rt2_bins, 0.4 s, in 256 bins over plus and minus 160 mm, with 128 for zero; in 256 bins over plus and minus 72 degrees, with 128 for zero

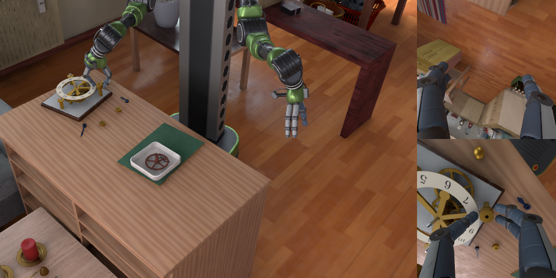R 481 -204 884, -1 1 -100, -54 84 1, 29, tips 0 -23 145, 12 22 146, -12 23 147. L 531 685 1057, 33 34 -88, -94 6 -33, 126, tips 0 75 145, 12 -74 147, -12 -74 147. Base. Camera 1761 931 2073, -67 -32 -67, -46 89 4

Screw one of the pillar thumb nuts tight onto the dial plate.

0 129 129 128 128 128 196 214 128 131 129 128 125 128 128 123 128 128 128 128 128 128 128 0 128 128 128 128 128 128 128 128 128 128 128 128
